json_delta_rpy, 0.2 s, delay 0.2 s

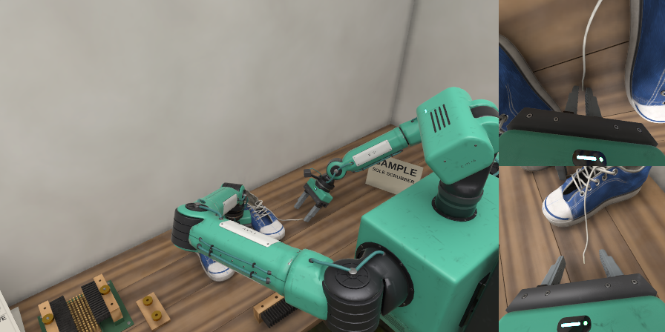R 612 -135 39, 16 60 -79, 97 -25 1, 68. L 659 134 13, -8 4 -100, -47 -88 0, 14. Base. Camera -200 650 1073, 67 -46 -59, -58 -81 -3

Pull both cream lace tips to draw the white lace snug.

{"left": {"grip": 0.00}}
